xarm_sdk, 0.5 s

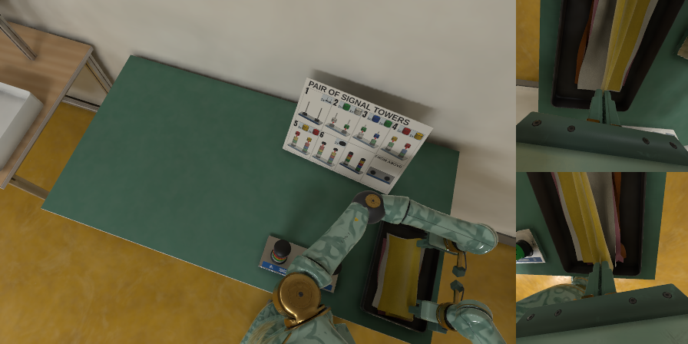R 411 42 912, -20 18 -96, 72 -63 -27, 2. L 549 193 911, -21 18 -96, -72 64 28, 2. Base. Camera 8 275 2005, 15 32 -94, 90 -44 0
right.set_servo_cartesian([411.4, 42.3, 911.8, -164.2, -0.2, 48.7])
right.set_gripper_position(18)
left.set_servo_cartesian([548.8, 193.2, 910.5, 163.8, -0.3, -131.7])
left.set_gripper_position(18)
base.move(0.0, 0.0, 0.0)

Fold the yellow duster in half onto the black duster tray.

right.set_servo_cartesian([411.1, 41.2, 909.0, -153.5, -0.3, 48.3])
right.set_gripper_position(34)
left.set_servo_cartesian([549.7, 192.8, 909.4, 162.3, 0.0, -132.2])
left.set_gripper_position(22)
base.move(0.1, -0.1, 0.0)
